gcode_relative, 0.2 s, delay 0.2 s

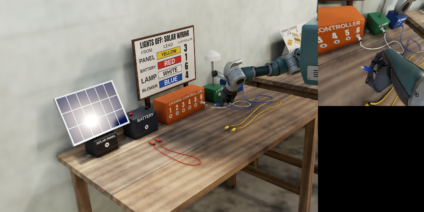R 538 -168 78, 27 24 -93, 37 -92 -13, 1, tips 18 35 106, 20 56 108, 6 45 63, -10 43 56, -22 41 51. Base. Camera -142 1358 770, 53 -76 -37, -84 -54 -8

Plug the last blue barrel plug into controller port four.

G91 G1 X28.9 Y7.2 Z-11.1 A0.4 B0.2 C-11.0 S0.5
